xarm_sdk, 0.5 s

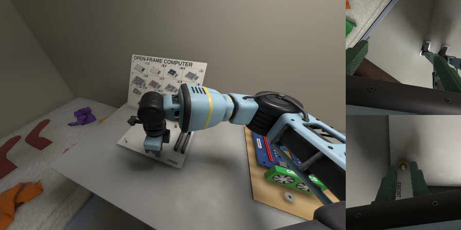R 472 -2 39, 0 0 -100, 96 -29 0, 22. L 358 460 102, -1 0 -100, 0 -100 0, 110. Base. Camera 222 -14 437, 74 -13 -66, -17 -99 0
right.set_servo_cartesian([471.6, -2.1, 38.9, 179.9, 0.1, 72.9])
right.set_gripper_position(173)
left.set_servo_cartesian([358.0, 460.2, 102.4, 179.8, 0.4, 0.0])
left.set_gripper_position(850)
base.move(0.0, 0.0, 0.0)

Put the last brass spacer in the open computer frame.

right.set_servo_cartesian([454.4, -71.1, 97.2, 180.0, 0.1, 72.9])
left.set_servo_cartesian([357.9, 460.2, 102.4, 179.8, 0.4, 0.0])
base.move(0.0, -0.1, 0.0)
